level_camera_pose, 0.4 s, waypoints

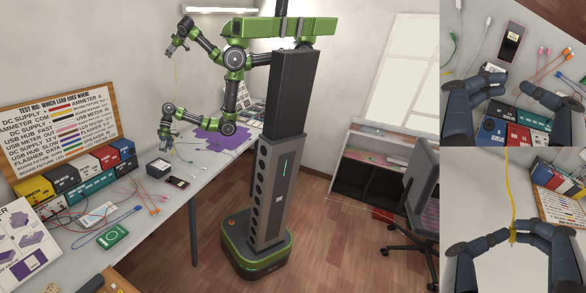R -313 257 1537, -61 79 8, -11 1 -99, 5, tips 0 -12 127, 12 10 130, -12 9 130. L -294 715 1167, 0 100 0, -24 0 -97, 19, tips 0 19 129, 12 -18 131, -12 -18 131. Base. Camera 1757, 1 50 86, 100 -2 0
R422564634439579508489501401005t500500500i500500500m500500500 L427679542500600500476500403019t500500500i500500500m500500500 B500500500

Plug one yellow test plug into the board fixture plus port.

R422564634439579507489501401000t500504498i500495498m500494497
